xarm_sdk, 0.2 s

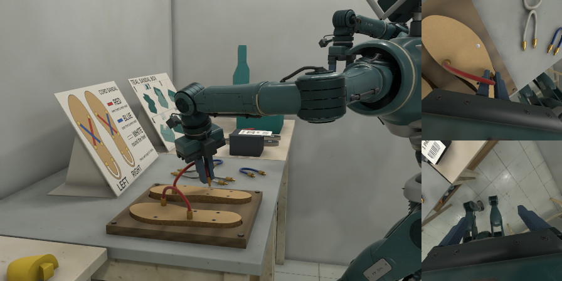R 315 -159 260, 0 0 -100, 0 -100 0, 110. L 331 499 67, 8 -32 -94, -25 -92 29, 11. Base. Camera -350 1223 375, 66 -72 -21, -74 -68 0
right.set_servo_cartesian([314.8, -158.9, 259.6, 180.0, 0.0, 0.0])
right.set_gripper_position(850)
left.set_servo_cartesian([330.9, 499.0, 66.7, 163.0, -9.0, -12.5])
left.set_gripper_position(84)
base.move(0.0, 0.0, 0.0)

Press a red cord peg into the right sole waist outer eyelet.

right.set_servo_cartesian([314.6, -159.0, 259.7, 180.0, 0.0, 0.0])
left.set_servo_cartesian([329.9, 497.3, 65.7, 161.9, -7.0, -12.4])
left.set_gripper_position(0)
